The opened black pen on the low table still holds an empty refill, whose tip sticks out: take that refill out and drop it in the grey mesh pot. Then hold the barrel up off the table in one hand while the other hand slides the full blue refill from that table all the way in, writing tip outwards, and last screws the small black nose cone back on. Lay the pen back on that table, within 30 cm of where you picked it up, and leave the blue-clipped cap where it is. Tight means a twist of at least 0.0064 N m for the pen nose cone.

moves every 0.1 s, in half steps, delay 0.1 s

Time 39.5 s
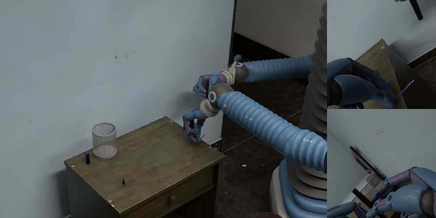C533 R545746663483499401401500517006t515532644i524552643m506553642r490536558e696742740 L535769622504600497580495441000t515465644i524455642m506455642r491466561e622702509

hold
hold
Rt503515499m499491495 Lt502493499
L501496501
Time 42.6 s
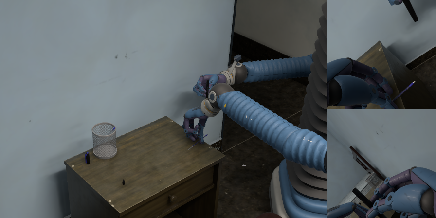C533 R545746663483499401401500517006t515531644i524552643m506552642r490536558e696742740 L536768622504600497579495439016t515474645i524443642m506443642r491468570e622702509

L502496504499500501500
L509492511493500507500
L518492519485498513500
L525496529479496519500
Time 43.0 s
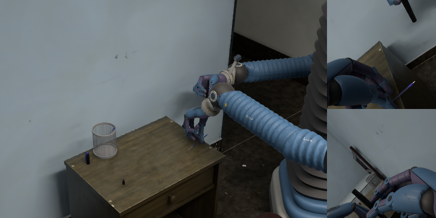C533 R545746663483499401401500517006t514531644i524552643m507552642r490536558e696742740 L537768623501600494579496439016t515474645i524444642m506443642r491468570e623703511

L526500530477496522500
L526498530477496522500
Rt503516499i498491496 L521498525479496519500
L518502522485498516500
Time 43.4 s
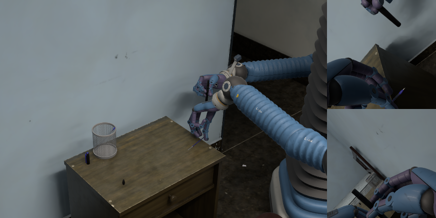C533 R545746663483499401401500517006t514531644i524552643m507552642r490536558e696742740 L541768628487597479581498442016t515474645i524444642m506443642r491468570e624710518

L513506515489500512500
L509510508493500507500
L503510503
hold
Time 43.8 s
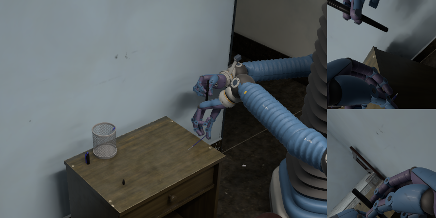C533 R545746663483499401401500517006t515531644i524552643m507552642r490536558e696742740 L543770630480594472582500442016t515474645i524444642m506443642r491468570e626713521

hold
hold
Lt504495500i500502499m499498499
hold
Lt504495500i500502500
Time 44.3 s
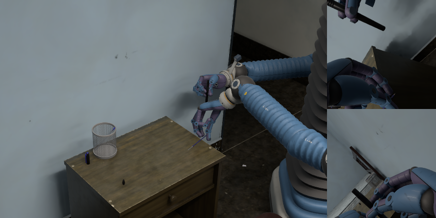C533 R545746663483499401401500517006t515531644i524552643m507552642r490536558e696742740 L543770630480594472582500442014t517472645i524445641m506442641r491468570e626713521

Lt503495500i500502500m500498500
Lt502495500
Li499502500m500498500
Lt501497500i499502500m500498500
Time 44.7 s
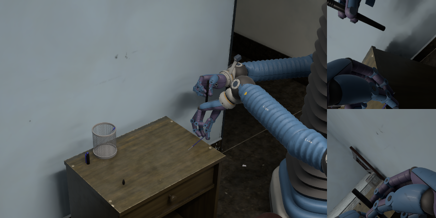C533 R545746663483499401401500517006t515531644i524552643m507552642r490536558e696742740 L543770630480594472582500442008t520467645i524447641m506440641r491468570e626713521

Lt501497499i499503499
Lt501498500i500503499m500498500
Li500503499m500498500
Lt501497500m500498500
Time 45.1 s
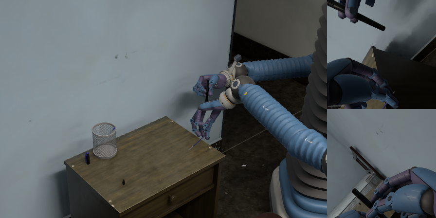C533 R545746663483499401401500517006t515531644i524552643m507552642r490536558e696742740 L543770630480594472582500442007t521465644i523448641m506438641r491468570e626713521

Lt501498499m500498500
Lm500498501
L501490501t500497500m500497501
L501480501
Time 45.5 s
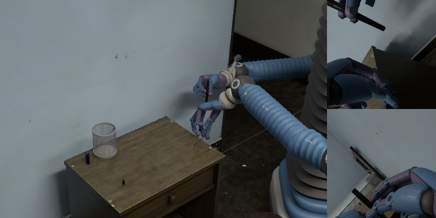C533 R545746663483499401401500517006t515531644i524552643m507552642r490536558e696742740 L543770630480594472582500442009t522465644i524448641m506435642r491468570e626713521

L500464500
L500452500503498500500e487488493
L500440506510494498500e488488492
L500432511520490497500
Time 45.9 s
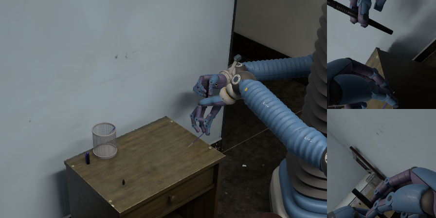C533 R545746663483499401401500517006t515531644i524552643m507552642r490536558e696742740 L543763631481594473582501443009t521465644i524448641m506433642r491468570e624711519

L502434516527486495500
L502442516530484495500
L503448517532484495500
L503452517534484496500
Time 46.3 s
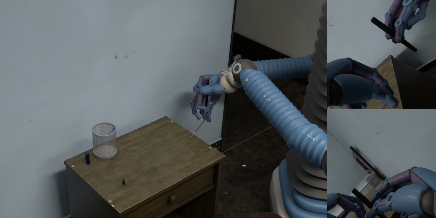C533 R545746663483499401401500517006t515531644i524552643m507552642r490536558e696742740 L543751634486599490588508453009t521465644i524448641m506433642r491468570e626712518

L503454517534482496500
L502452518534482496500e520510499
L503452517535484495500
L502452516534484496500
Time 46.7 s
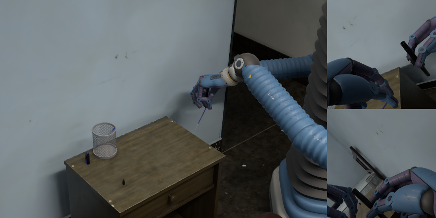C533 R545746663483499401401500517006t515531644i524552643m507552642r490536558e696742740 L544741639489599513593515467009t521465644i524448641m506433642r491468570e631714518

L503454517532482495500
L505456518532482495500
L505456518534484496500
L505454518534484496500
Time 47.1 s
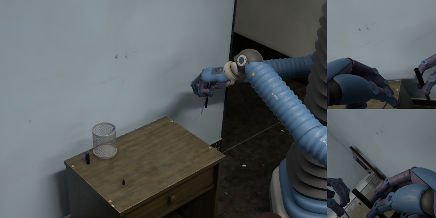C533 R545746663483499401401500517006t515531644i524552643m507552642r490536558e696742740 L544733643490594532597517480009t521465644i524448641m506433642r491468570e636717519

L505456518535482495500
L505456518535482495500
L506456520534484496500
L503456520532484495500e535528533
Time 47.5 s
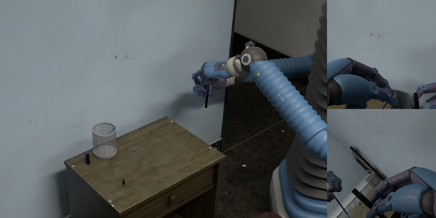C533 R545746663483499401401500517006t515531644i524552643m507552642r490536558e696742741 L545723649488582556599516498009t521465644i524448641m506433642r491468570e645724525

L503456520532482495500e537530537
L506456520534482496500e541534544
L506458520534482496500e546538551
L505458521534482496500e546538556
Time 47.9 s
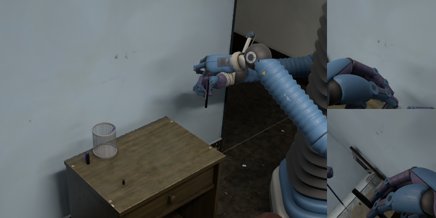C533 R545746663483499401401500517006t515531644i524552643m507552642r490536558e696742740 L545715653484569570599511512009t521465644i524448641m506433642r491468570e651729531

L506458522534482496500e547536563
L508458521534484496500e549536571
L508460521534484496500e551534575
L506464520532484495500
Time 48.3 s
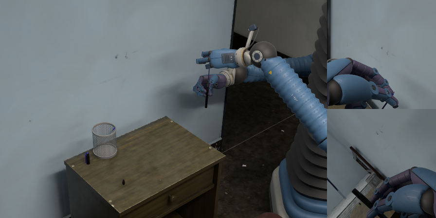C533 R545746663483499401401500517006t515531644i524552643m507552642r490536558e696742741 L546704658475549584596502527009t521465644i524448641m506433642r491468570e663738548

L503476517527486495500
L505498513520490497500
L503508506511494500500
hold
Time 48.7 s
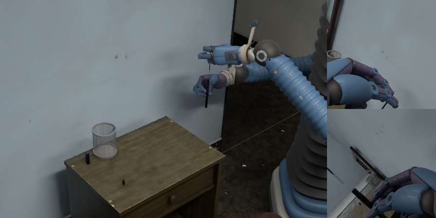C533 R545746663483499401401500517006t515531644i524552643m507552642r490536558e696742741 L546701662469535589593494535009t521465644i524448641m506433642r491468570e671742558

hold
hold
L503498500
hold
hold
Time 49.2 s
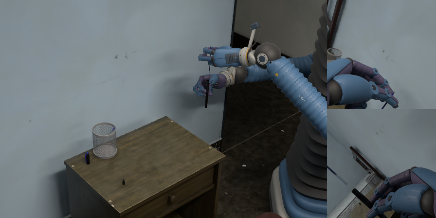C533 R545746663483499401401500517006t515531644i524552643m507552642r490536558e696742740 L546701662469534589593494536009t521465644i524448641m506433642r491468570e672742558

L500502500499500501500
L500508500496500504500
L500510500496500504500
L501508499497500503500
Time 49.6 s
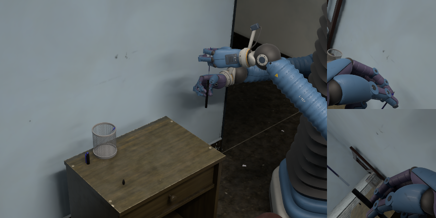C533 R545746663483499401401500517006t515531644i524552643m507552642r490536558e696742740 L546703662468535588593496536009t521465644i524448641m506433642r491468570e673742558

hold
hold
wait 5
L501498499499500501500
hold
